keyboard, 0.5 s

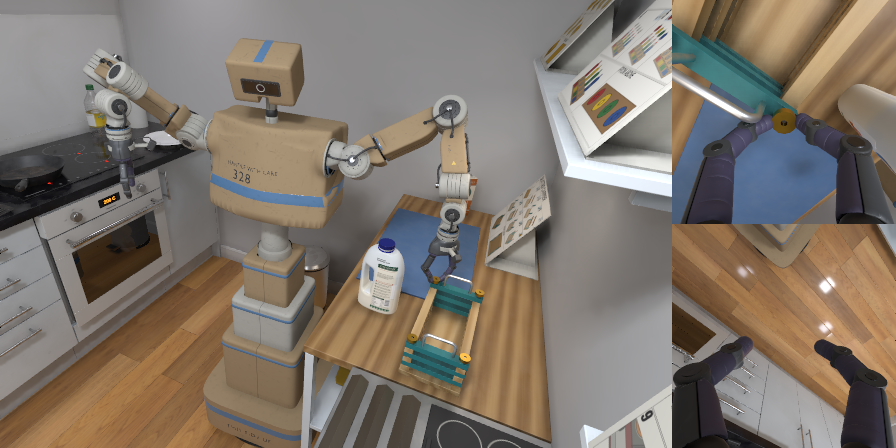R -558 505 1015, 0 100 0, 32 0 -95, 62, tips 0 -40 146, 0 39 147. L 359 709 941, 0 100 0, -97 0 -23, 19, tips 0 18 146, 0 -17 147. Base. Camera 837, 4 50 87, 100 -7 0

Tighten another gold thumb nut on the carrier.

L> f1 q25 z7 thumb 0 15 4 index 0 -22 7
